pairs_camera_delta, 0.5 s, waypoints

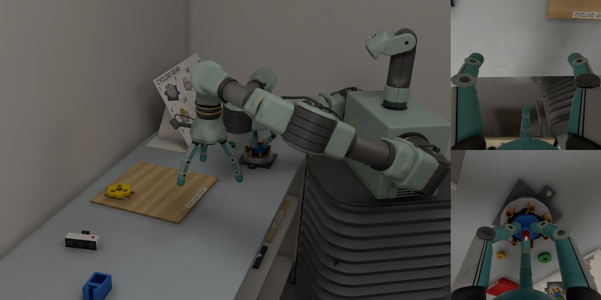R 120 -19 1902, -3 91 42, -98 -11 18, 20, tips 0 -18 146, 15 8 146, -16 9 146. L -44 53 1331, -3 91 42, -18 -42 89, 142, tips 0 82 147, 71 -41 147, -71 -41 147. Base. Camera 842, 3 -91 -42

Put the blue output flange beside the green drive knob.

R: position x=-2 y=-50 z=-22 rotation rx=+0.0 ry=+0.9 rz=+0.4 grip=-14 thumb thumb_x=+0 thumb_y=+9 thumb_z=-4 index index_x=-14 index_y=-8 index_z=-7 middle middle_x=+14 middle_y=-7 middle_z=-7 | L: position x=+0 y=+0 z=+0 rotation rx=+0.0 ry=+0.0 rz=+0.1 | base forward=+0 left=+0 turn_left=+0.0
